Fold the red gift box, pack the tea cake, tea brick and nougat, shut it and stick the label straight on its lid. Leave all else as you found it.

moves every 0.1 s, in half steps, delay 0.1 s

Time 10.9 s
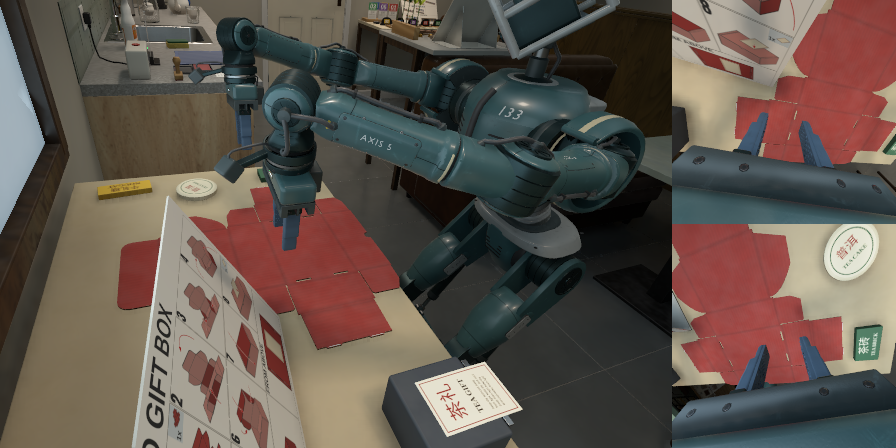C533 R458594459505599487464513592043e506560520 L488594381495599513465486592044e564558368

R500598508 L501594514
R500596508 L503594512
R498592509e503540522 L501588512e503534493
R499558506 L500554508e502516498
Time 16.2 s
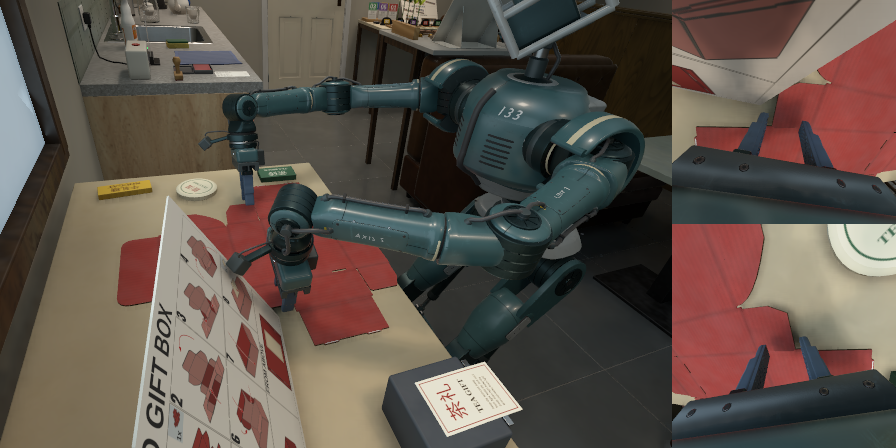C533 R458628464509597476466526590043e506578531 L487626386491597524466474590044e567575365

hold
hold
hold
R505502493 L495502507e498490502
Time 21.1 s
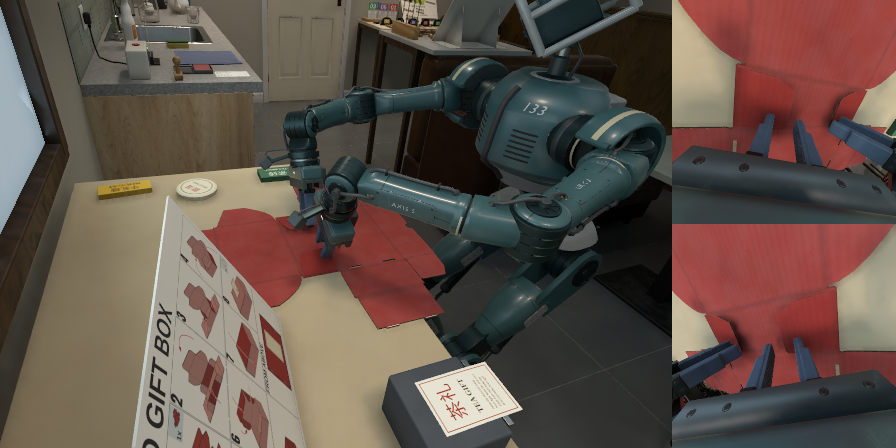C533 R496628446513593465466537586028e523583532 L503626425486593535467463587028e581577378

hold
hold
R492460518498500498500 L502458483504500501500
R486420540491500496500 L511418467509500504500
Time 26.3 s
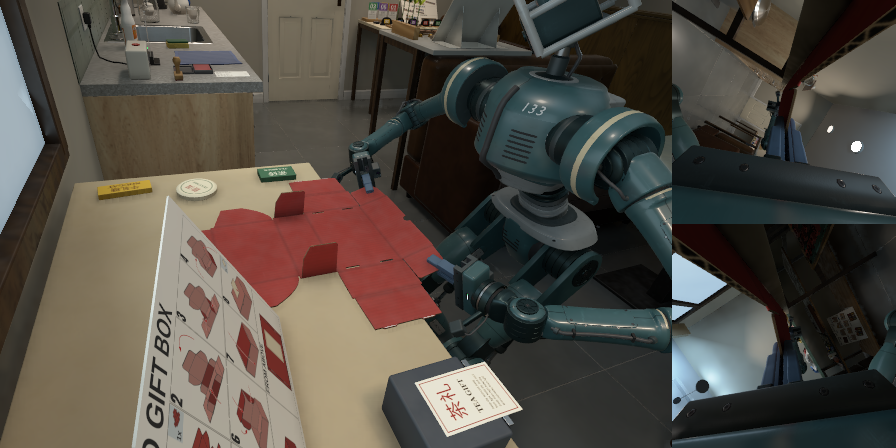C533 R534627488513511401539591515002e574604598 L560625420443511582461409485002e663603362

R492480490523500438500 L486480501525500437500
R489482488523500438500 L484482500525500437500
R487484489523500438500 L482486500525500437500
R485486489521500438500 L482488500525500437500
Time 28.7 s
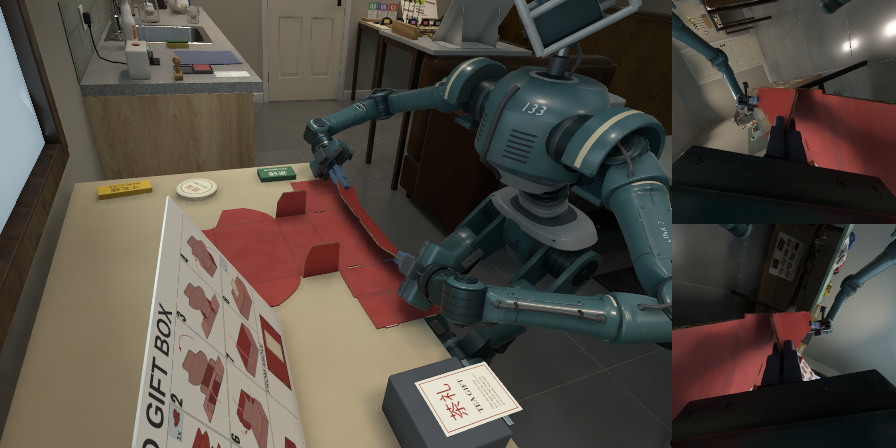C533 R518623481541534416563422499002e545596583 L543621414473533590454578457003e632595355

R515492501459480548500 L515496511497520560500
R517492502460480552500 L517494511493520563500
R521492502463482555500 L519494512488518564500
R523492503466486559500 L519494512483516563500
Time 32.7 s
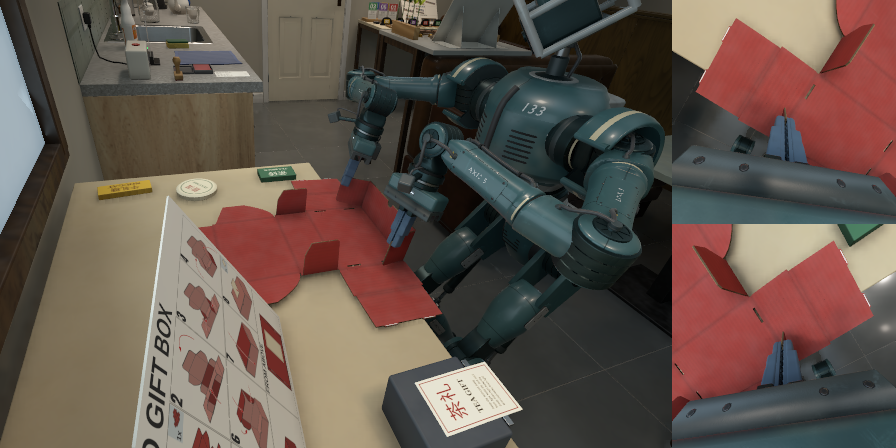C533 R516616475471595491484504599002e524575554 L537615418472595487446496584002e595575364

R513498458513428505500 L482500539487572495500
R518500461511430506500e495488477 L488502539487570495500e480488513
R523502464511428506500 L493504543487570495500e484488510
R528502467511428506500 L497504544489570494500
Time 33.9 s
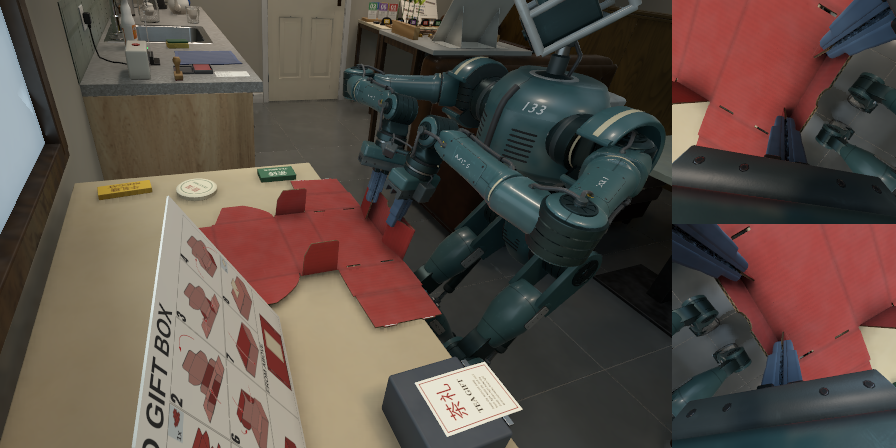C533 R532619463481597483403479487002e521571544 L541617438475597500580521556002e587572370

R508500492500494498500 L500502510e495494505
hold
hold
hold
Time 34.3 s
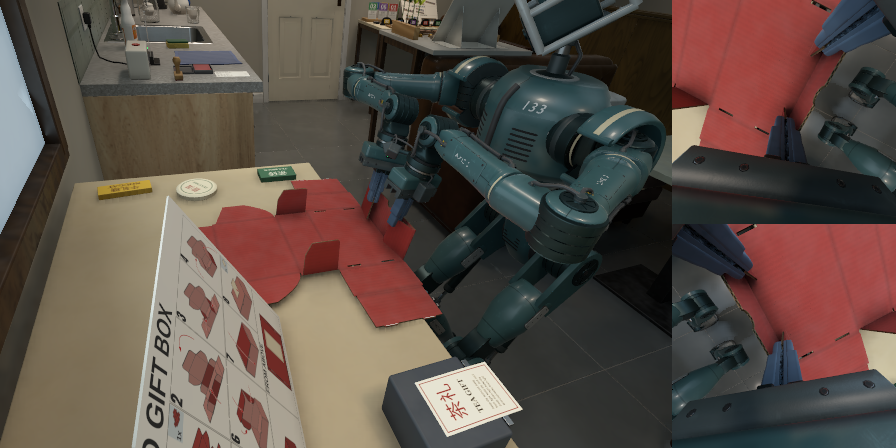C533 R532619463482597483403479486002e521570544 L541617438475597500581521555002e587571370

hold
hold
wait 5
R492496492493526495500 L487498499507474503500
R476494493487554495500 L477494489513446505500
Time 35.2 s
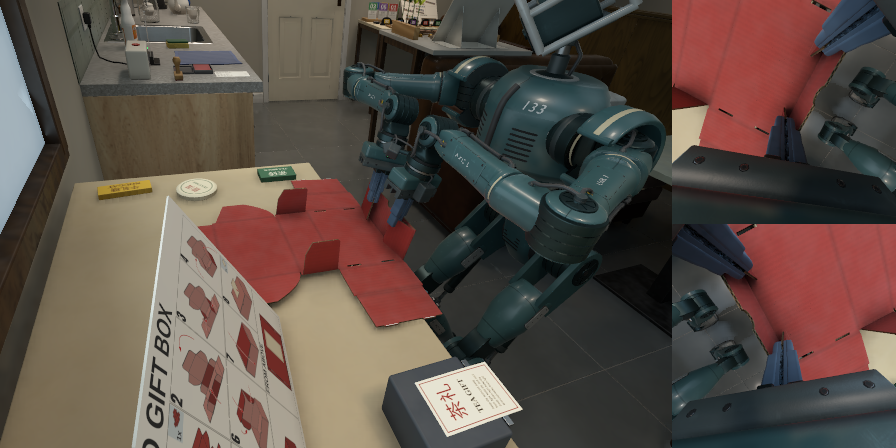C533 R532619463482597483403479488002e521570544 L541617438475597500580521556002e587571370

R467492497484568493500 L473494479516432507500
R466492502484572493500 L476494475516428507500
R467494507483572496500 L479496472516428509500
R468494513483572496500 L485496469516426509500e512504489
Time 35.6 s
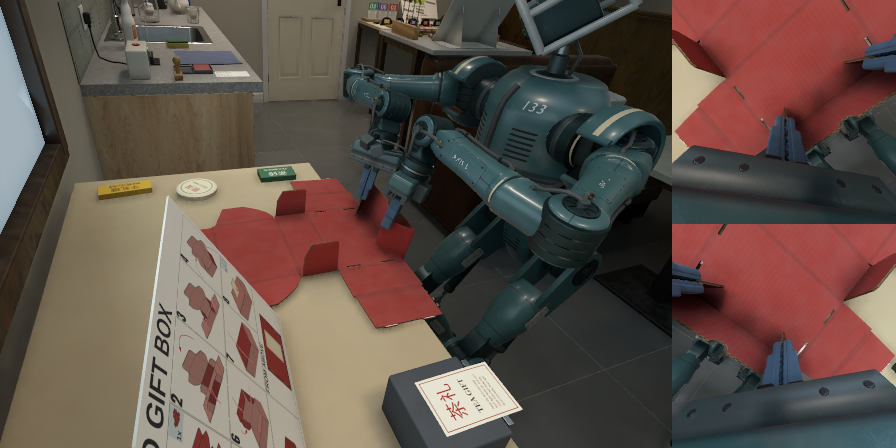C533 R525617463477596484408484536002e522571545 L536616433472596496543516589002e588572370

R471496519484574493500e502504520 L488496466516426507500e512502489
R473496525484574493500 L494498464516426507500e512506491
R477496528485572495500 L500498463514426507500e517508486
R482498529487568495514 L503500467514432507514e514508491
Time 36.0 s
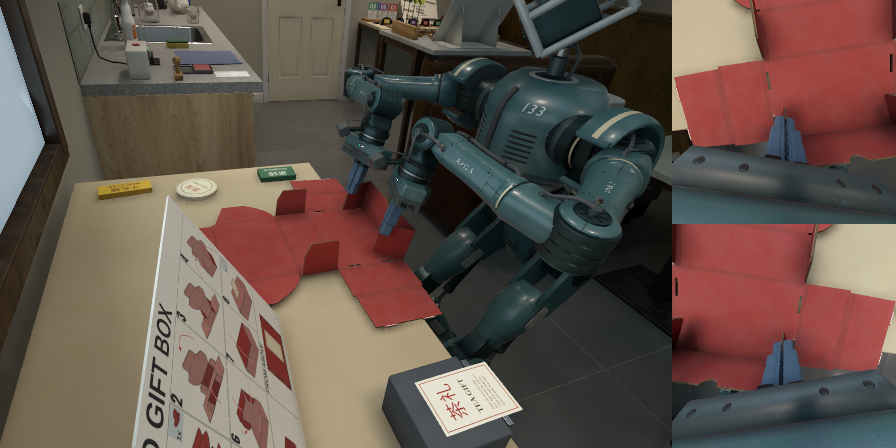C533 R519616468473595486438494578002e522572549 L535615425471595492493507600002e591573367

R490500519491544496500 L503502479509456504500
R496500509496518499500
hold
R502496500500502500510 L502494500500498500510
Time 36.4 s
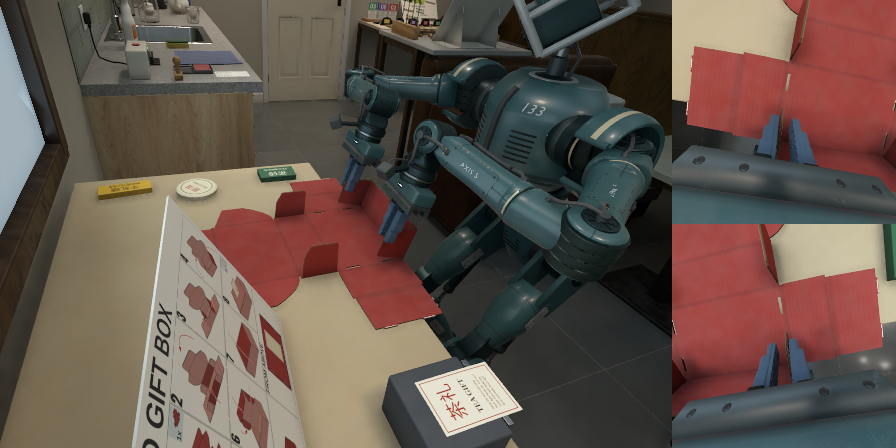C533 R517616471472595488460500592016e523573552 L535615421471595489468501595016e593574366

R509474502500502500500 L509472502500496500500
R514450507500504500511 L513448503500500500514
R515448501501502496500 L502448502500516498500
R509464486502502491511 L483464496498534492513
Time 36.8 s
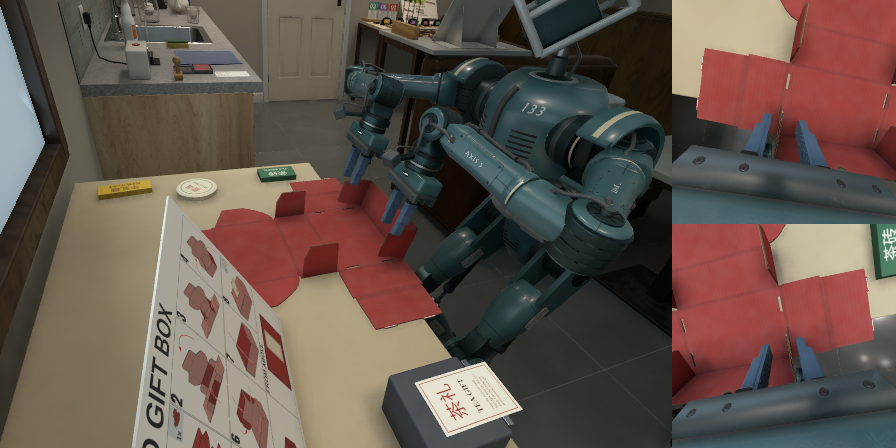C533 R519608472472595489462500593035e522570551 L537606422471595490471501596039e593570366

R498484466507502484500 L464482487495550489500
R491498451509500477511 L454496486495560487509
R489510441508500474500 L449504483495564487500
R489516441509502475511 L449506483493564489509
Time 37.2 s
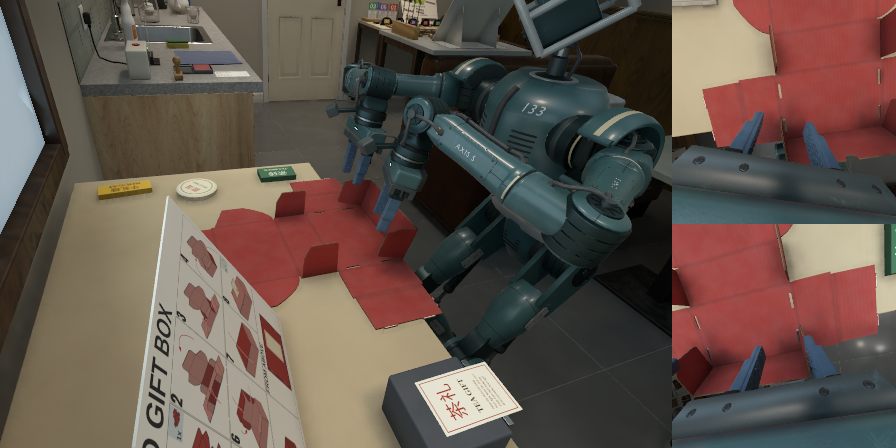C533 R518607462487599495463500593055e521569539 L528604419478598497512505599056e591569367

R493522448508502480500 L451506482493564489500
R497528458505500485511 L451506482493564487508
R499536467502500491500 L451506482493564487500e469490527
R500540473501500496510 L451508482495564487509e468488532
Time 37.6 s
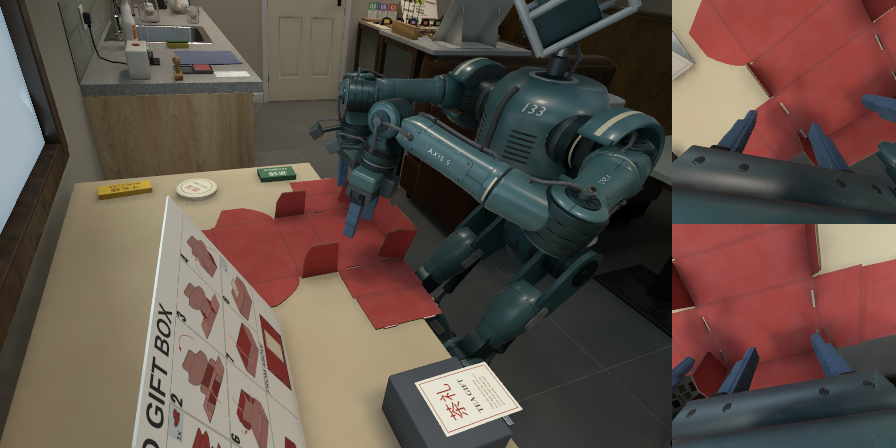C533 R517612453499600500464500593075e521570529 L518605415486599501552506585073e586568371

R503544479 L452508480495564489500
R504548483500500500511 L452514480493562489507
R507548484 L455524481493558489500
R505544487 L462532486494550491500
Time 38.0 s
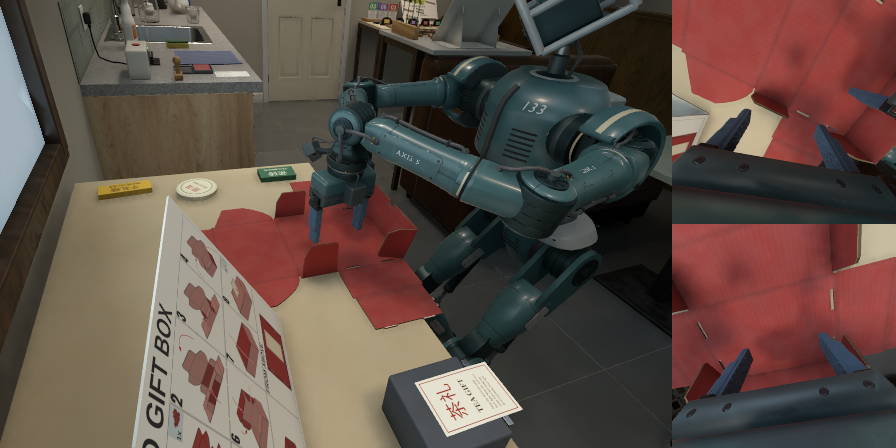C533 R518621449500600500464500593094e522575524 L508608411496600502585502553089e579567379

R504528491 L477524491497530495500
hold
R500500500
hold
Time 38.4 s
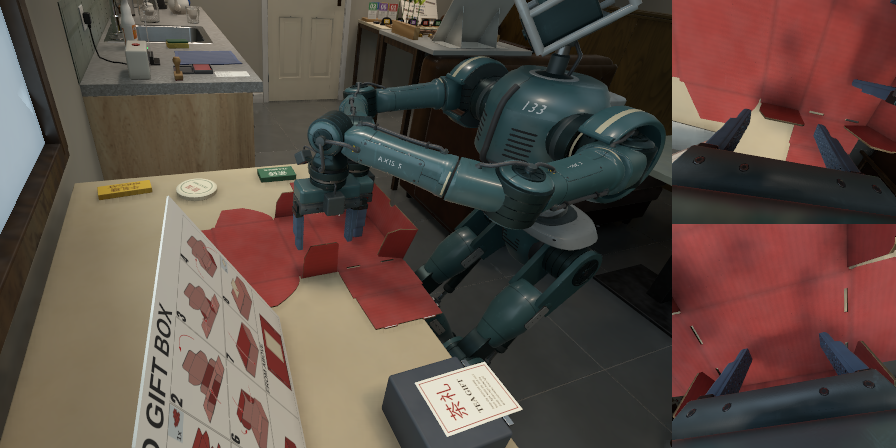C533 R518626447500600500463500593094e522578523 L504612410501600500593499537089e574567386

hold
hold
R500516500 L500516500500502500500
R498534498 L502532500
R498542498 L502540498
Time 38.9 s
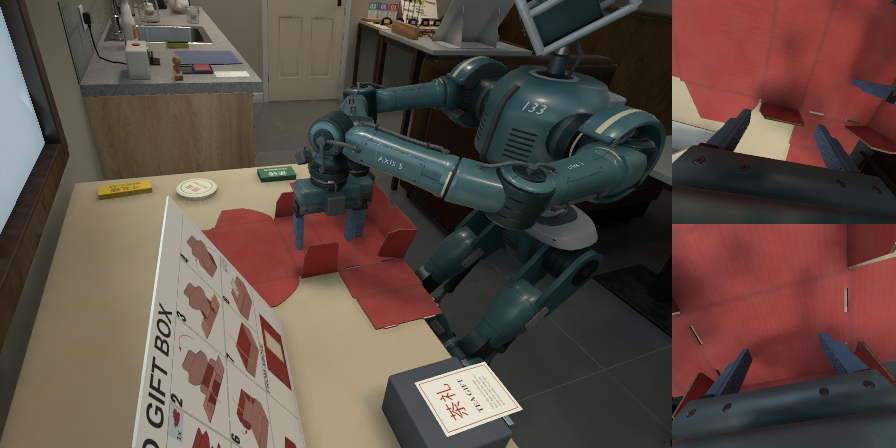C533 R518627447500600500463500593094e522578523 L504613410500600500593500536089e574568385

R498538498 L504534499
R500528500 L517514504
R500528500 L527492510500500500495
L532476513
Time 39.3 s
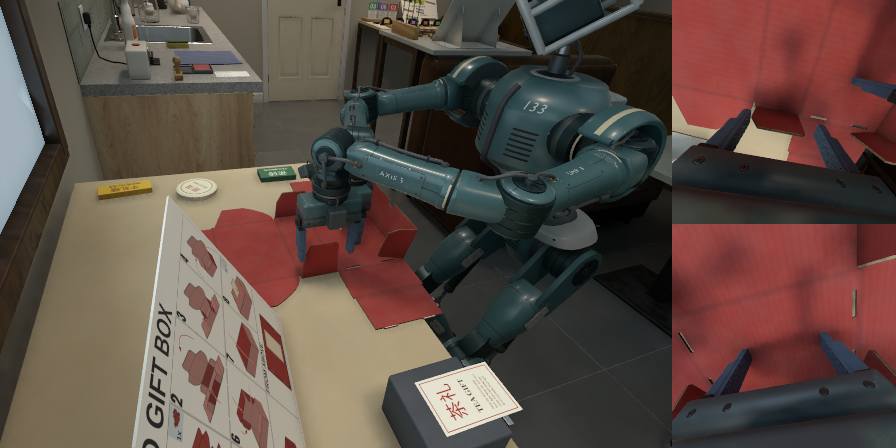C533 R518631447499600500464499593095e523581522 L506619410500600500593500536089e576571384

R500528500500502498500 L534470515502500498492e516484478
R498528500500502498500e499506506 L538474514
L540478516503500493495
L541482518507500484500
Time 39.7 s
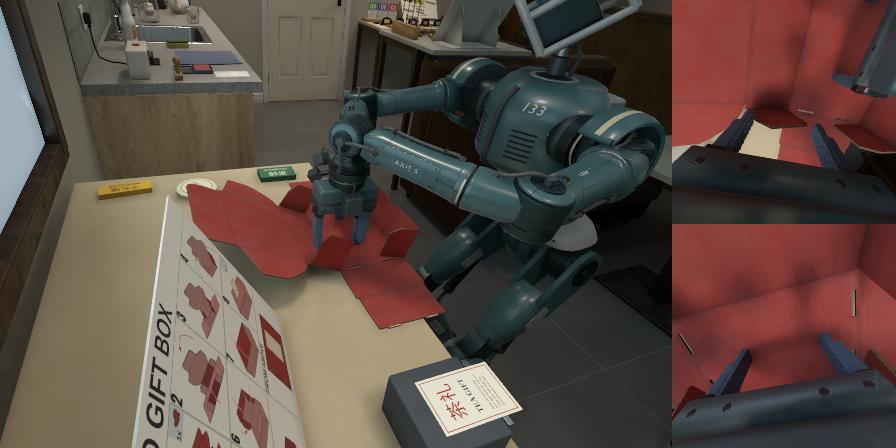C533 R518631447499600500463499593094e523580522 L512612412498600500593502536079e579569378

L538486516510500473500
Re501512506 L536490515513502464500e485488518
Re501512506 L536492515513502464513e487480517
L538498516510500471500e499482504
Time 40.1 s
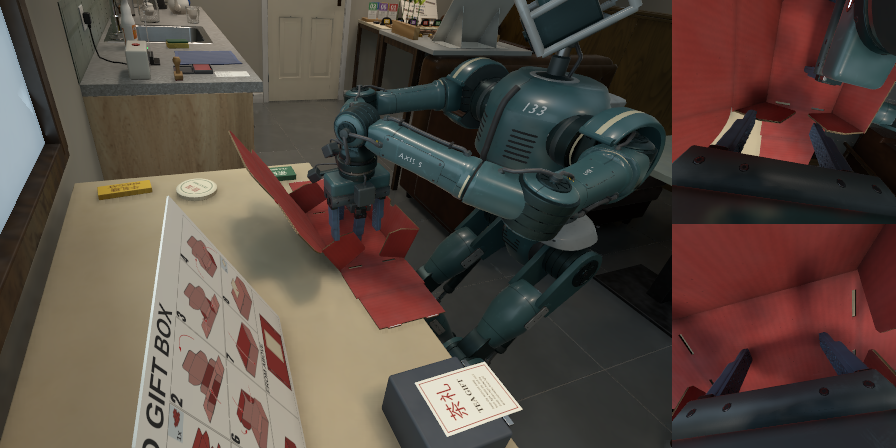C533 R518631447499600500463499593094e523580522 L521608416516599506592483535077e579565380

L540504516508500480500e508486492
L529508510e505492493
hold
hold
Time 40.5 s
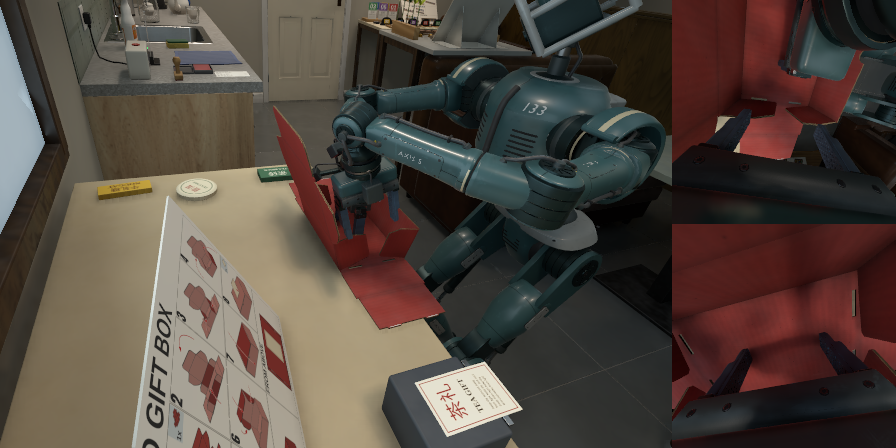C533 R518631447499600500463499593094e523579522 L528607418525596510590473534088e580563378

hold
L511510502500500498508
L519514504498500502515
L523516503497502505500
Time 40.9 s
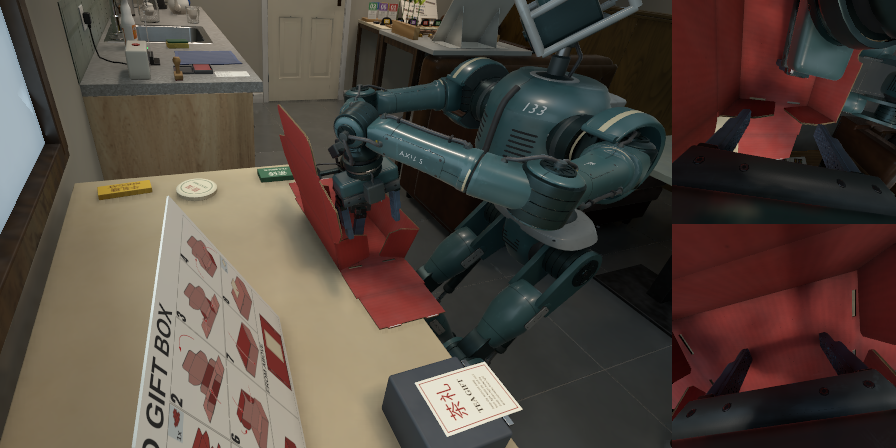C533 R518631447499600500463499593094e523579522 L529607419524597509590475534098e581563376

L521520503497502505500
L515520501496500509500
L506520499495500515500
L502518498494500518500
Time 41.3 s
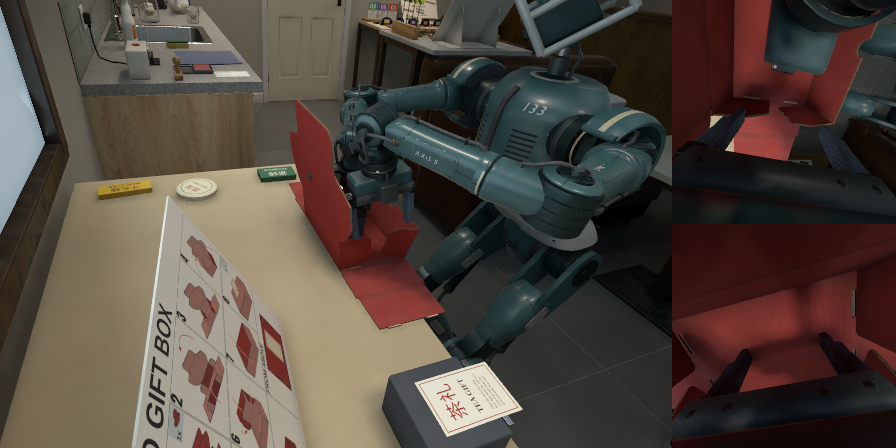C533 R518631447499600500463499593094e523579522 L533609420516599506592483534103e584563373

L498518498493500516482
L494518499496498509500
L490518502498498502469
L489522505498496502500
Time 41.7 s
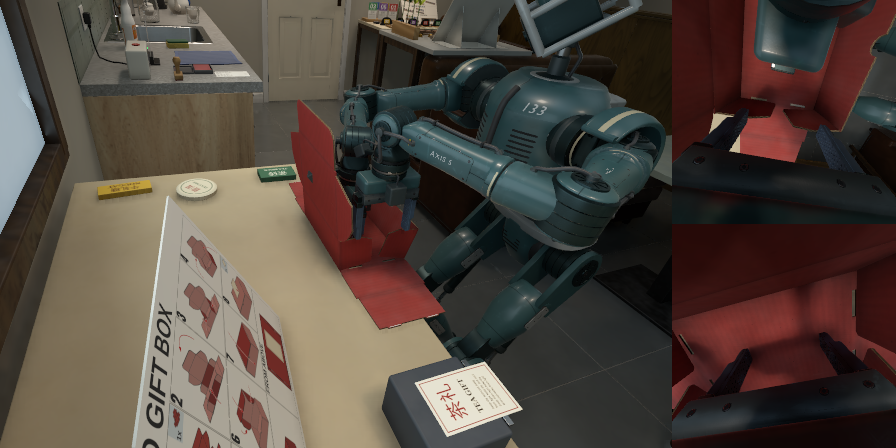C533 R518631447499600500463499593094e523579522 L532611420502600501594497535087e587564371

L487526507499494504500
L491522506
hold
L498520500
